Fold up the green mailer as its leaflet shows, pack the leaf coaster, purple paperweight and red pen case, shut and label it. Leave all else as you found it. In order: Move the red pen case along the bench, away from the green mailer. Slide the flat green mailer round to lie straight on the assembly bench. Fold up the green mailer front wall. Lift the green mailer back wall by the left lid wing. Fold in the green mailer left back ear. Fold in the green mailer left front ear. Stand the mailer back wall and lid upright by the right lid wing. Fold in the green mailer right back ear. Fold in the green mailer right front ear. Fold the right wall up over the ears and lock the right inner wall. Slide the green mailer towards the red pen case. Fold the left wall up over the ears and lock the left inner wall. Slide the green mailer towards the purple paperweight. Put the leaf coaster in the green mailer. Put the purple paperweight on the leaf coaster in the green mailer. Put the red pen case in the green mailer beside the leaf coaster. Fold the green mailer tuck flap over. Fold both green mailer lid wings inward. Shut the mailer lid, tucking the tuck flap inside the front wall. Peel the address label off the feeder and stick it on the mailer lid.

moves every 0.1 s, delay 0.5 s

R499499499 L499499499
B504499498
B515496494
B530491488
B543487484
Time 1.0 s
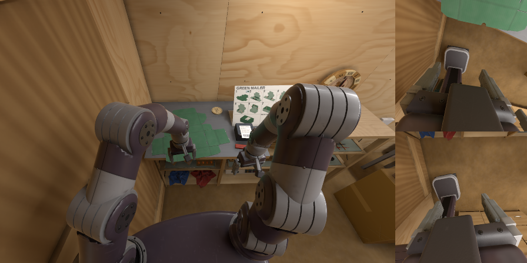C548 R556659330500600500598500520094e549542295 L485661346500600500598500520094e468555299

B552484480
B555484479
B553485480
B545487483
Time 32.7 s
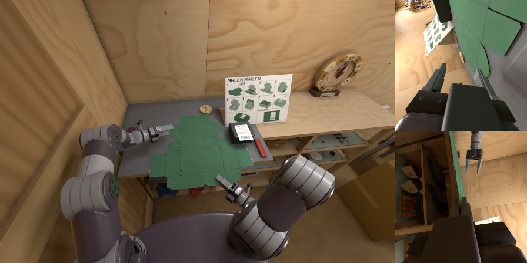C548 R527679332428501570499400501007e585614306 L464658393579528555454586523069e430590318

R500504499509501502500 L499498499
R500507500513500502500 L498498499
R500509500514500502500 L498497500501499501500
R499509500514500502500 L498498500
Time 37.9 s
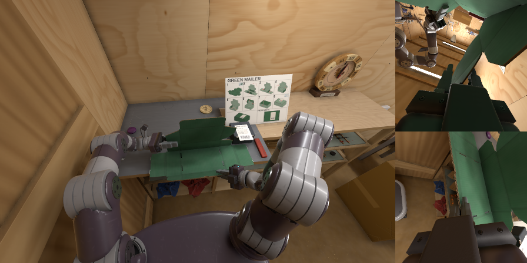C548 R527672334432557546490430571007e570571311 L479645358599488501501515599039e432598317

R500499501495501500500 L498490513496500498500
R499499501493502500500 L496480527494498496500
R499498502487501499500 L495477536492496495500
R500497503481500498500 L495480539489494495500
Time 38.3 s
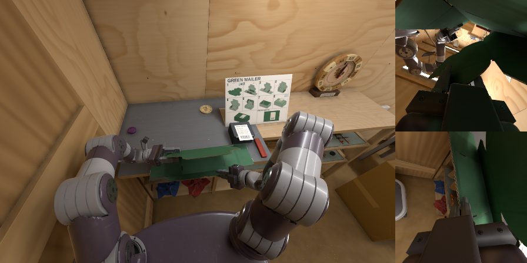C548 R527672335432557545489431571007e569571311 L481652345600492497504515599046e432597314

R499497505475500498500 L495485540488493495500
R498496506471500497500 L495489539487493496500
R499497506469500496500 L496494537487493496500
R499498507469500496500 L496497535487493496500
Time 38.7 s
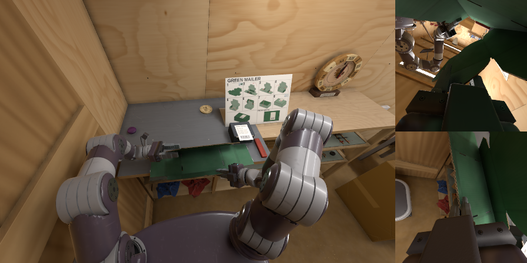C548 R527672335433563540489438578007e567567311 L480646355599488500502522598045e432597316

R499499507469501496500 L496501534488493497500
R500500506468501496500 L495503532488493497500
R500501506468501495500 L495506529489493498500
R500501506468500496500 L493507525490492499500
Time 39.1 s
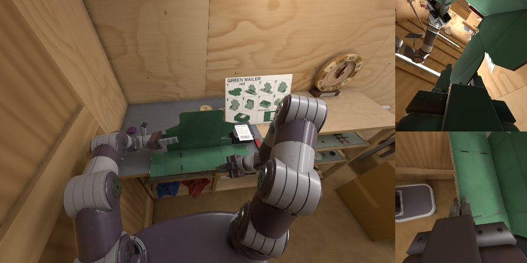C548 R527670338436576513487473595007e560559316 L478641371598483512496539592045e432601319

R499502506470500497500 L488508517491491503500
R499502505471501497500 L483508510492491508500
R499502503477501497500 L480506502492491514500
R499501501483501499500 L478505497491490519500
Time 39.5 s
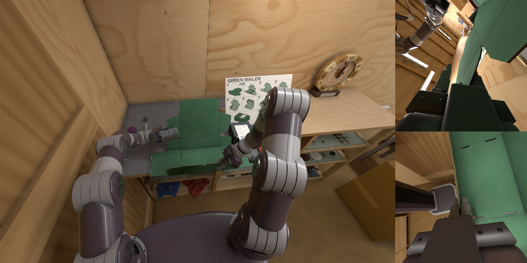C549 R526670341441578479487517598007e556562325 L476643384596482523490555583045e432607322

R499501500489500500500 L477505494489490524500
L479505494488491526500
R499500498500500501500 L481506495485492524500
R500499497504500501500 L483509495482492519482
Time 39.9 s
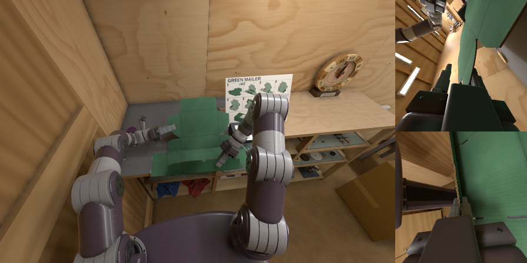C549 R526671344445567450489553584007e554574335 L470647389593496536474562574045e429602319

R500498496508500502500 L487512495479491511500
R500497495512501502500 L491514496476489505469
R500497495515500502500 L495516496474488499500
R500497495516500502500 L496518495473487496500
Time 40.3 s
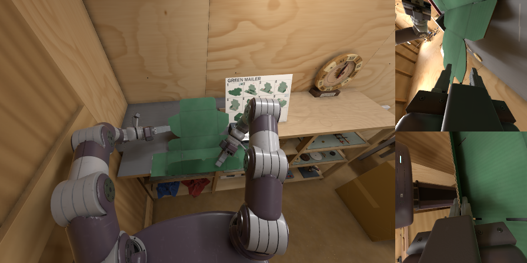C549 R526672345446563445490560579007e553578338 L461649387583533546444560557045e429583313

R500497495517500503500 L497519495472487495500
R500497495517500503500 L498520495472486496500
R500497495516500503500 L499520495473486496500
R500498494515500502500 L499520494473486495500
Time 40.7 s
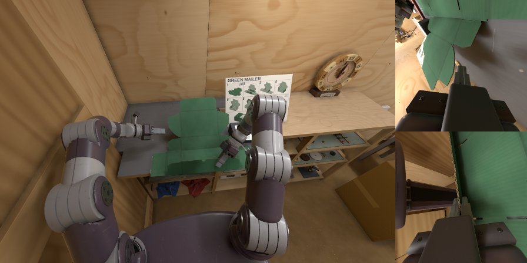C549 R526671343444570456489546588007e554571333 L457655386572555542432569526000e430578312

R500499495515500502500 L499520493474487495500
R500498495513500502500 L500519494476488496500
R500498496510500502500 L501514495482491497500
R500499497507500501500 L500508497488493498500
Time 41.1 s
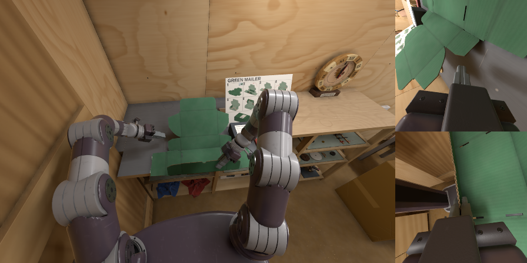C549 R526670342442577472488525596007e555565328 L456663384569564533436576489000e430580314

R500499498 L500503498494496499500
R500499498 L500501498
hold
hold
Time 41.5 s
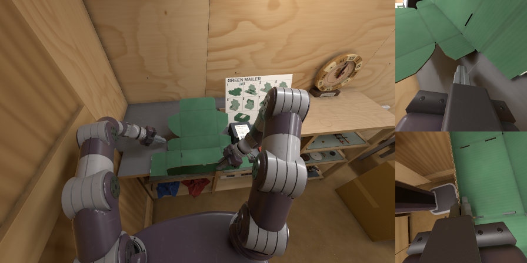C549 R527670340440579490487503599007e557560322 L456672382569569521447568449000e430588319

L510498501503501494500
L520497501505503489500
L522492495508506490500
L519486487510509496500
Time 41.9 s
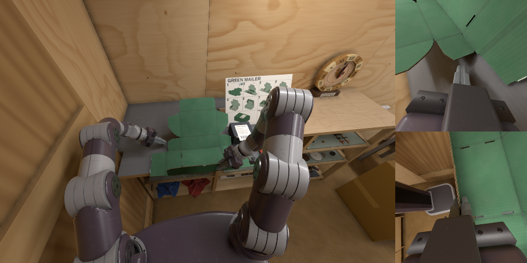C549 R527670340440579492487500599007e557559321 L456673381569570519450566444000e430589319

L518480478512511504500
L519478473512512511500
L524480475510511514500
L530485482507509515500
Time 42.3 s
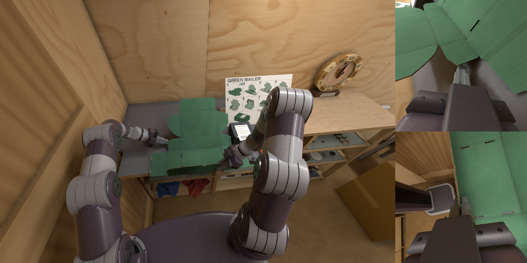C549 R527670340440579492487500599007e557559321 L461673382576562520455573448000e430591320

L535493491504506515500
L537500499502504514500
L533507507500502511500
L529512513499501508500
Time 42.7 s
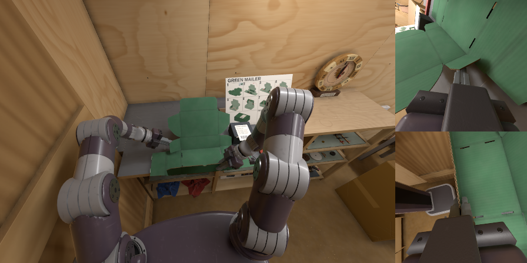C549 R527670340439579492488500599007e557559321 L468665373574565519442575469000e435581316

L519512514499500505500
L511509511500500503500
L504505505
L500500500
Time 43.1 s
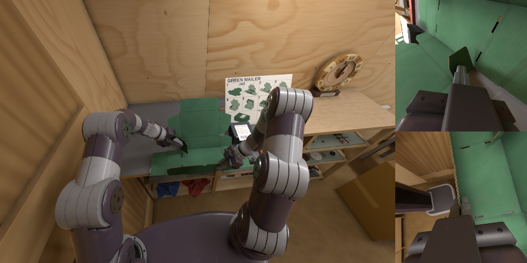C548 R527670340439579493488500599007e557559321 L484664372559579517424561477000e450571312

L492493492501500498500
R499499498500499501500 L484487486501500495500
L474485483501499492500
L467487483500498491500
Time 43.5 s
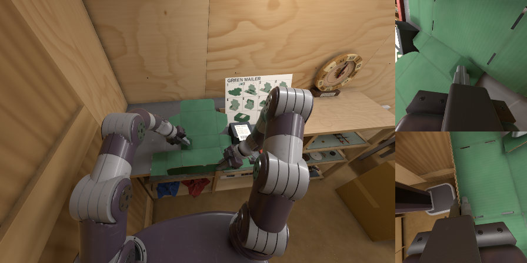C549 R527670340440580492488501599007e557559321 L490668376555582516421557477000e454574315

L463491483498496490500
L463496482495491489500
L467500475492483490500
L472501467488477491500
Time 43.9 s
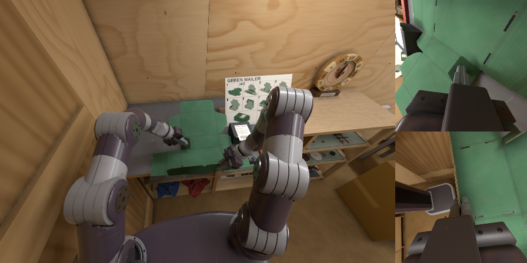C549 R527670340440580492487500599007e556559321 L486665373558579517424561477000e452572313

L476502460486472492500
L479502456484469492500
L484504455484468492500
Re500501500 L490505456483468491500e494487481
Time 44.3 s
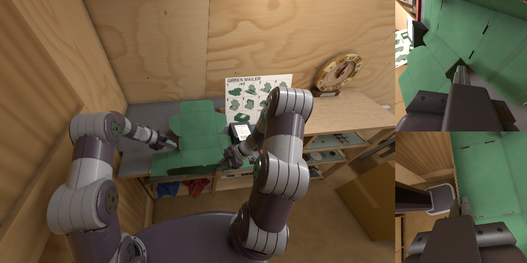C549 R527670340440579492487500599007e557559321 L471662366567571521436570468000e441569310

L497507456483468491500
L503508458484470492500
L511507463485473493500
L517506472488478494500
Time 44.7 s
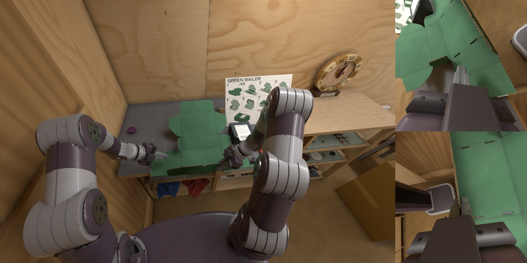C548 R527670340440579492487500599007e557559321 L462663350564568535466566433000e434563300

L520504489491484496500
L520502505493488498500
L516500521493486498500
L513499530491482497500
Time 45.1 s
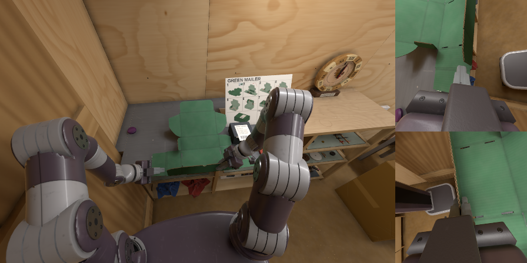C548 R527670340440579492487500599007e557560321 L462667331554570547513548413000e435558291

L514499533489477495500
L519499531488474495500
L526499524488471495500
L532498516488470495500
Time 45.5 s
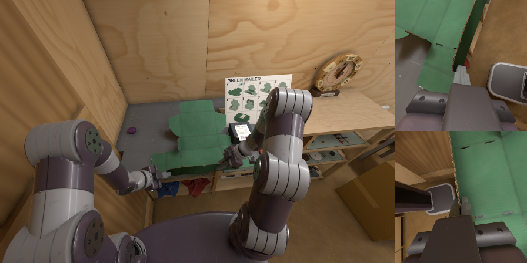C548 R527670340440579492487500599007e557560321 L469668331547573549532538413000e442558291

L535498507489473495500
L533498500492479496500
L525499496495487497500
L517500495497493498500
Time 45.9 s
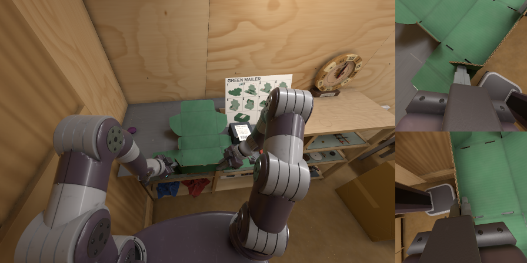C548 R527670340439579493488500599007e557560321 L476668344535579551562521424000e452557294

L507500496
L500500498
L490499500502504501500
R499499500 L480500502504508502500
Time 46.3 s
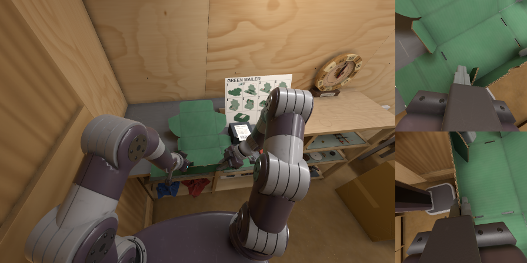C548 R527670340440580492486500599007e556559321 L491668347522584549586507450000e467556291

L471499501506514502500
L467499499507517503500
L468499496508518503500
L472499494508517503500
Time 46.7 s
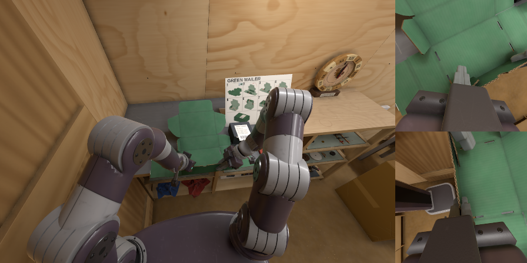C548 R526670340440580492486500599007e556560321 L493668346522585548587505452000e469556291

L479499494506513502500
L486499494504509502500
hold
L498499498
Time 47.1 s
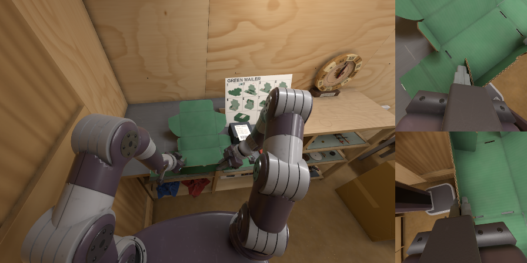C548 R527670340440579492487500599007e557560321 L480668346530581550573515433000e458556293

hold
hold
hold
L499500499
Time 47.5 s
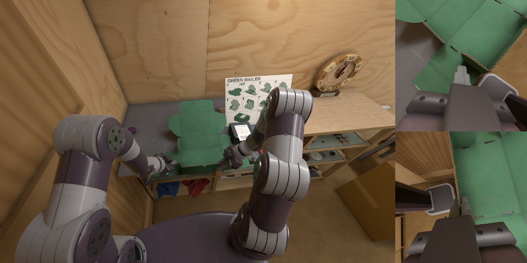C548 R527670340440579492487500599007e557560321 L473668345535579551563521425000e453557294

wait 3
R495499499 L493492500499493498500
R489499498 L486483503498485497500
R482499497 L480478505497478496500
R477499497 L476477506497474496522
R470499497 L472481506496470495500
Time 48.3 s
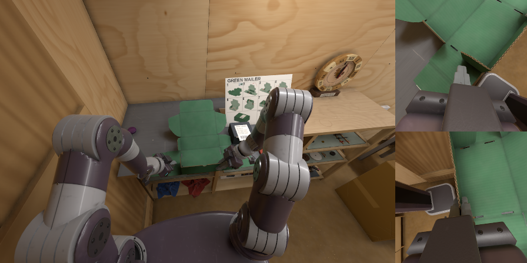C548 R527670340440579492487500599007e557560321 L473668344535579551563521425000e452557294

R463498496 L470487506496468495532
R457498496500499501500 L467493506495467494500
R455499495 L467496506495467494519
R460499496 L470498505496471495500
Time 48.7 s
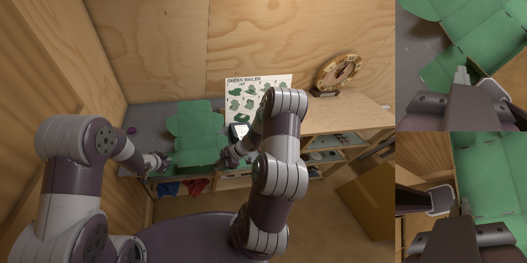C548 R520670340440580492487500599007e552559321 L465660347524579556582515445015e451551287

R467498497 L476500503497477497500
R479498497 L485506503498485498500
R489499498 L493513504499492499500
L498522505500496500500
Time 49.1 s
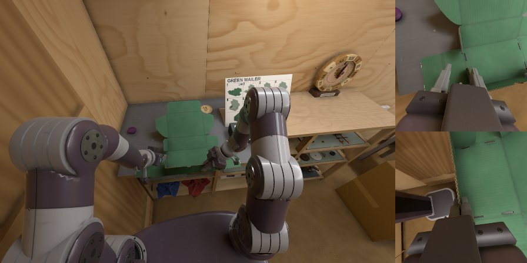C548 R506670338440580492487500599007e544559321 L454657349507582558598505482061e451549283

L500528506
L501529505
L501525504
L501517503
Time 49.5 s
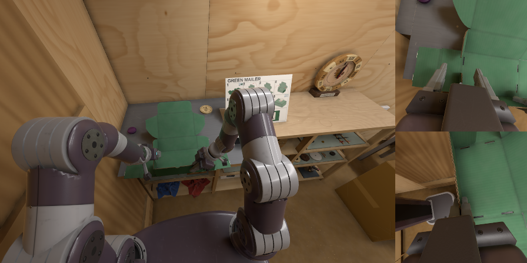C548 R494670337440579492487500599007e534559320 L446659351494584554599500511067e450550286

L501510502
L500504500
hold
L500499499
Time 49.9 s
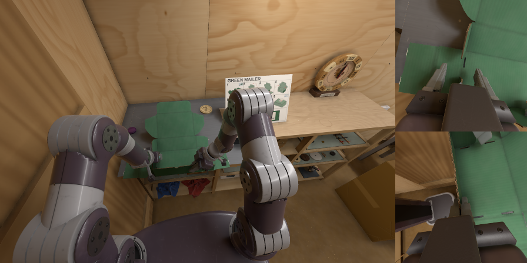C548 R494670337440579492487500599007e534559320 L446670354493584554599500513067e450557293

hold
hold
hold
L501500499
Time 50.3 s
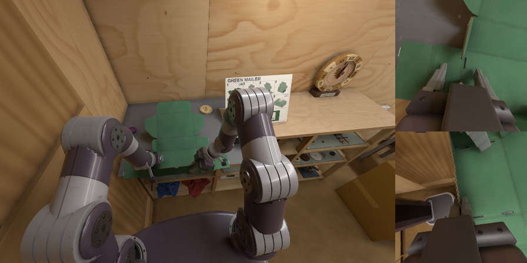C548 R494670337440579492487500599007e534559320 L446674354493584554599500513067e450561298

L502502499
L502503499
L501504499
L501504500
L501503499
L500502499
L500502499
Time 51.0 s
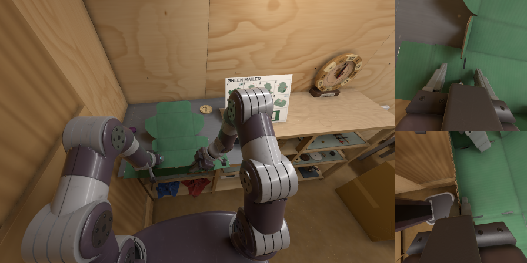C548 R494670337440580492487500599007e534559320 L446675354493584554599500512067e451561298

L500503499
hold
hold
hold
